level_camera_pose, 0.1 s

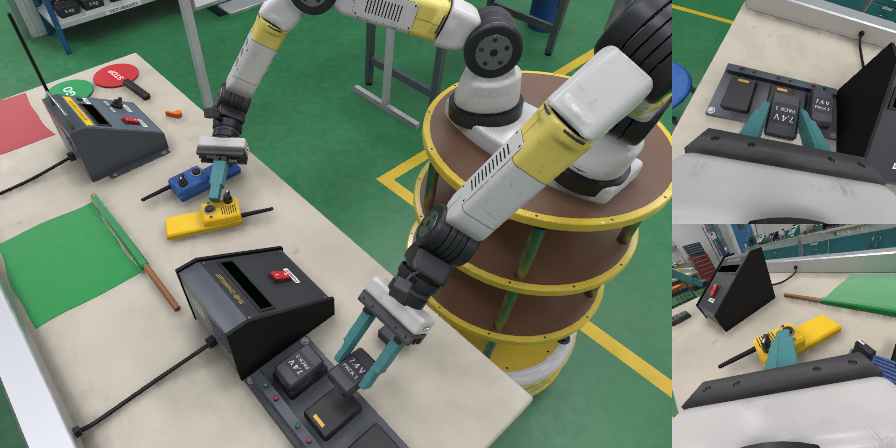R -285 787 822, -8 35 -93, -100 0 8, 0. L 22 749 379, -53 72 -45, -64 0 77, 49. Camera 842, -1 73 68, 100 1 0
R429697455492535407400500508000 L506687345447572455436500577049

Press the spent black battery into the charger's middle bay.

R429698456492536407400500508000 L505688343447572455436500577039
